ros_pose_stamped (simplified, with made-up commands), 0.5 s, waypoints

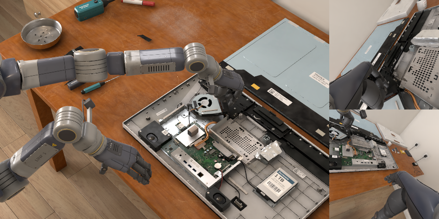R 463 53 168, 0 0 -100, 100 0 0, 96, tips 15 -12 123, 21 106 124, 4 106 125, -13 107 122, -28 104 102. L 748 406 57, -1 0 -100, -96 -27 1, 0, tips 21 -44 80, 17 -48 124, 6 -43 74, -10 -40 66, -22 -39 60. Camera 660 -754 1363, -7 65 -76, 100 7 -3
right_pose: {position: {x: 0.4629, y: 0.0532, z: 0.1679}, orientation: {x: 0.707, y: 0.707, z: -0.001, w: 0.000}}
right_gripper: {position: 0.0960}
right_thumb: {thumb_x: 0.0149, thumb_y: -0.0120, thumb_z: 0.1231}
right_index: {index_x: 0.0211, index_y: 0.1056, index_z: 0.1242}
right_middle: {middle_x: 0.0039, middle_y: 0.1063, middle_z: 0.1253}
right_ring: {ring_x: -0.0126, ring_y: 0.1067, ring_z: 0.1216}
right_little: {little_x: -0.0282, little_y: 0.1043, little_z: 0.1022}
left_pose: {position: {x: 0.7477, y: 0.4057, z: 0.0571}, orientation: {x: 0.796, y: -0.605, z: -0.004, w: 0.002}}
left_gripper: {position: 0.0000}
left_thumb: {thumb_x: 0.0209, thumb_y: -0.0438, thumb_z: 0.0804}
left_index: {index_x: 0.0172, index_y: -0.0479, index_z: 0.1245}
left_middle: {middle_x: 0.0060, middle_y: -0.0433, middle_z: 0.0742}
left_ring: {ring_x: -0.0099, ring_y: -0.0403, ring_z: 0.0661}
left_little: {little_x: -0.0220, little_y: -0.0392, little_z: 0.0599}

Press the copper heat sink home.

right_pose: {position: {x: 0.4632, y: 0.0539, z: 0.1676}, orientation: {x: 0.707, y: 0.708, z: -0.001, w: 0.000}}
left_pose: {position: {x: 0.7490, y: 0.4084, z: 0.0435}, orientation: {x: 0.799, y: -0.601, z: -0.001, w: 0.000}}
left_thumb: {thumb_x: 0.0209, thumb_y: -0.0437, thumb_z: 0.0804}
left_index: {index_x: 0.0167, index_y: -0.0481, index_z: 0.1245}
left_middle: {middle_x: 0.0059, middle_y: -0.0432, middle_z: 0.0748}
left_ring: {ring_x: -0.0103, ring_y: -0.0400, ring_z: 0.0658}
left_little: {little_x: -0.0220, little_y: -0.0393, little_z: 0.0599}
